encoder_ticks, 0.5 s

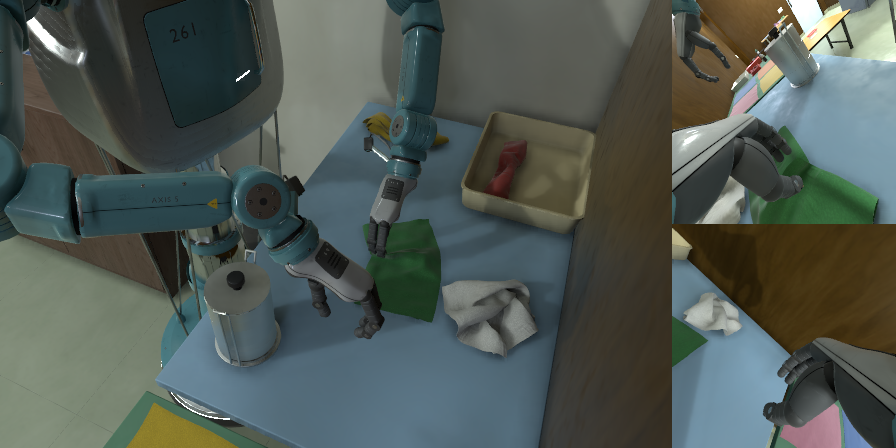R joints 65 40 -84 94 39 -54 52, 531 -160 992, 0 0 -100, 97 25 0, 41, tips 15 19 124, 21 75 125, 4 75 125. L joints 64 34 -112 81 -81 14 141, 412 110 848, 1 -4 -100, -32 95 -4, 33, tips 15 -23 124, 21 -72 125, 4 -71 125. Torso joints 457. Base. Camera 791 -495 1582, -45 55 -70, 77 63 0
2782,2499,1098,3123,2491,1429,2645,41,15,19,124,21,75,125,4,75,125,2776,2437,773,2970,1122,2209,3649,33,15,-23,124,21,-72,125,4,-71,125,457,0,0,2048

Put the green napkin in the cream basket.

2782,2499,1098,3123,2491,1428,2645,41,15,19,124,21,74,125,4,74,125,2832,2437,732,2987,1069,2191,3780,50,15,-12,124,21,-81,125,4,-81,125,457,0,0,2048
